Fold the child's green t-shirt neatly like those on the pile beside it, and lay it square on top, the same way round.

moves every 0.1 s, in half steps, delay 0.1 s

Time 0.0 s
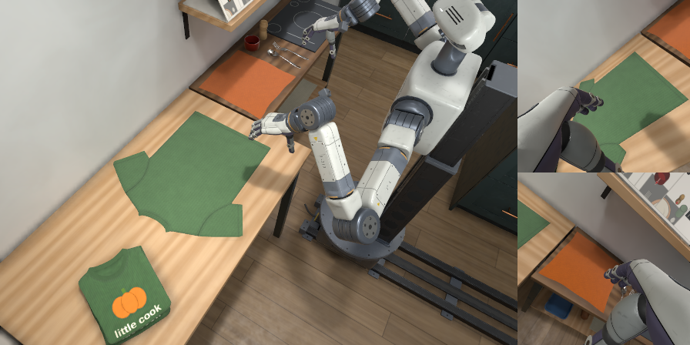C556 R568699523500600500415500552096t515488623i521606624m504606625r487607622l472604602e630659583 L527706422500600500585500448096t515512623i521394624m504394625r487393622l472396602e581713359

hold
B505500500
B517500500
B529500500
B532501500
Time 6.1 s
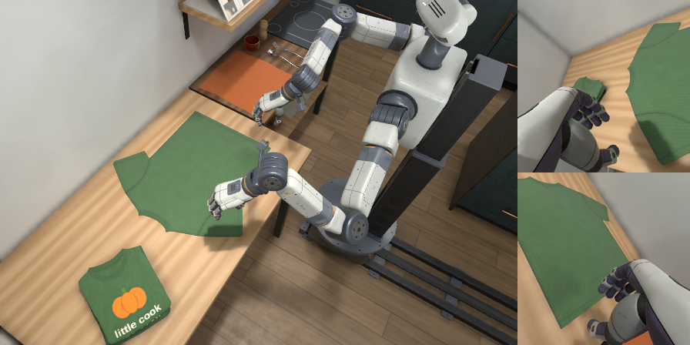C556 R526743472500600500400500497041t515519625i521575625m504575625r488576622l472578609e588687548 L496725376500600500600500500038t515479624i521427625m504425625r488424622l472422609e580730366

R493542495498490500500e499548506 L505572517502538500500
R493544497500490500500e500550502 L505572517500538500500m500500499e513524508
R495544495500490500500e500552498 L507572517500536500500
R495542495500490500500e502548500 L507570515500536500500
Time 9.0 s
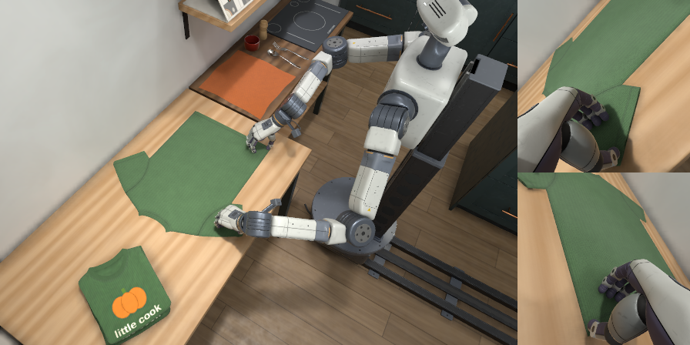C556 R523776469498600499403497474041t515519624i521575625m504575625r488576622l472578609e591720547 L499776386498600502573503432041t515481624i521425625m504425625r488424622l472422609e593751374

R498508500 Lt501501501
Rt500498500 L500510500
hold
Rm500499500
L500508500
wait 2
Rt501498501
hold
Lt502501500
hold
Rt500504500i500495500m500495500r500495500l500494500 Lt501495500i500504500m500504500r500505500l500506500
R498508500t500505500 L498508500
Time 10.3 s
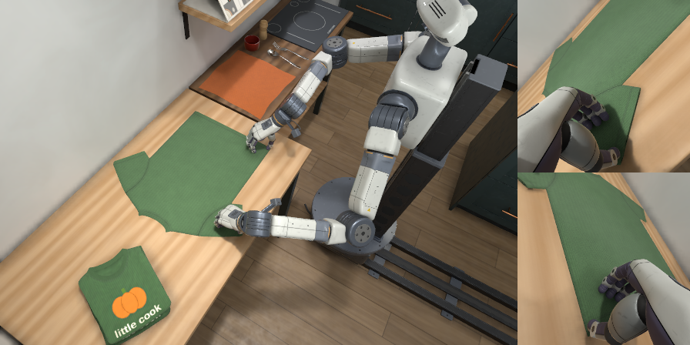C556 R523776469498600499403498474039t515519625i521574625m504574625r488575622l472576609e591720547 L499776386498600501573503432040t515481624i521426625m504426625r488425622l472424609e593751374

R496508499t500505500i500495500m500495500r500495500l500494500 L496510503m500504500r500505500l500506500
R492508499t500505500i500495500m500495500r500495500l500495500 L494510503t500495500i500504501m500504501r500505500l500505500
R492508499t500506500i500495500m500495500r500495500l500495500 L494508503t500495500m500504501r500505500l500505500
R492508499i500494500m500494500r500495500l500495500 L494508503t501494500i500505500m500505500r500505500l500505500
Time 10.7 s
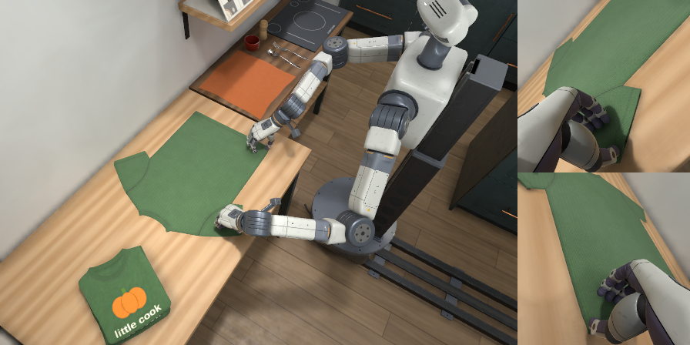C556 R522776469498600499403498474029t515523625i521568626m504568626r488568622l472568609e591720546 L499776386498600501573503432032t514477625i521431626m504431626r488432622l472432609e593751374

R491508497t500506500i500494500m500494500r500494500l500495500 L493508505t501494500i500507500m500506500r500505500l501505500
Rt500507500i500494500m500494500r500494500l500495500 Lt501494500i500507500m500506500r500505500l501505500
R492508499t501507500i500494500m500494500r500494500l501495500 L494510503t501494500i500506500m500506500r500505500l500505500
R492508499t501507500i500494500m500494500r500494500l501495500 L494510503t500494500i500507500m500506500r500505500l500504500
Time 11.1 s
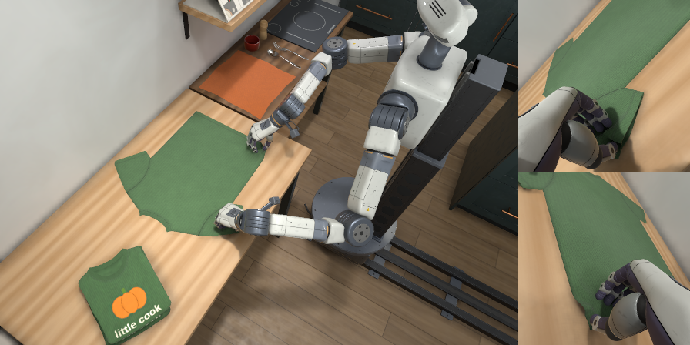C556 R521776469498600498403498474017t514529625i521561626m504561626r488561622l472562609e590719546 L498776387498600502573503432019t515472625i521438626m504438626r488438622l473438609e592751374

R492508499t501507499i500493499m500494499r500494500l500495500 L494508503t500493499i500507499m500506499r500505500l500504500
R492508499t500507499i500493499m500494499r500494500l500495500 L494508503t501493499i500507499m500506499r500506500l500505500
R492508499t500507500i500494500m500494500r500494500l500495500 L494508503t501494500i500507500m500506500r500506500l500505500
R494506499t500505500i500495500m500495500r500494500l500495500 L494508503m500505500r500506500l500505500
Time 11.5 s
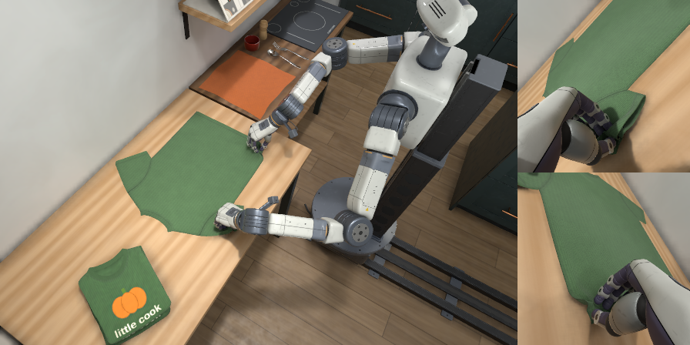C556 R520776468498600499403498474002t515536625i521553626m504554625r488553622l472556609e590719545 L497776388497600502573503432005t515465624i521446626m504445625r488445622l472444609e591751374

R494506499t500505500i500495499m500495500r500494500l500495500 L494508503t500495500i500506499m500505500r500506500l500505500
Rt500507499i500495498m500494499l500495500 L496510503t500494500i500505499m500506500r500506500l500505500
R496508501t500506499i500498499m500499499 Lt500493500l500504500
R498510500t501516495i499494498m500496498 Lt501491498i499506498m500502499
